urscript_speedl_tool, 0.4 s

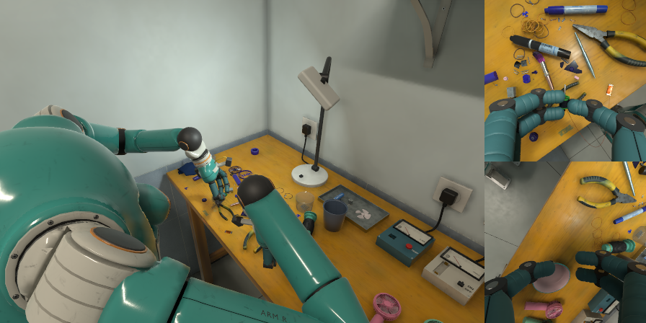R 54 569 483, 20 95 24, 26 -29 92, 24, tips 0 -21 129, 12 20 130, -12 20 130. L -91 610 753, 36 93 2, -7 5 -100, 3, tips 0 11 129, 12 -9 130, -12 -8 131. Camera 690, -3 54 84, 100 5 0

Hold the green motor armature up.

speedl(in_tool([0.141, 0.084, 0.046, 0.17, 0.11, 0.01]), a=5) # right
rq_move(206) # right
set_thumb([0.000, 0.000, 0.000]) # right
set_index([0.000, 0.000, 0.000]) # right
set_middle([0.000, 0.000, 0.000]) # right
speedl(in_tool([-0.104, -0.162, 0.047, 0.10, -0.38, 0.03]), a=5) # left
rq_move(255) # left
set_thumb([0.000, 0.000, 0.000]) # left
set_index([0.000, 0.000, 0.000]) # left
set_middle([0.000, 0.000, 0.000]) # left
